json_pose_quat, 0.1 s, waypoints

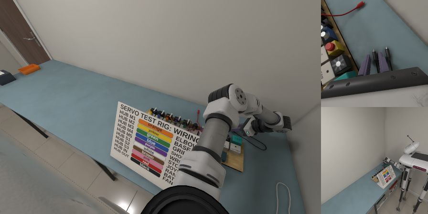R 824 -157 27, 22 58 -78, 94 -35 0, 23. Base. Camera 243 36 643, 63 31 -71, 44 -90 0
{"arm": {"position": [0.824, -0.157, 0.027], "rotation": [0.187, -0.777, -0.537, -0.270], "gripper": 0.023}, "base": [0.000, 0.000, 0.000]}

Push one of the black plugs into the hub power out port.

{"arm": {"position": [0.825, -0.156, 0.017], "rotation": [0.185, -0.780, -0.532, -0.272]}}
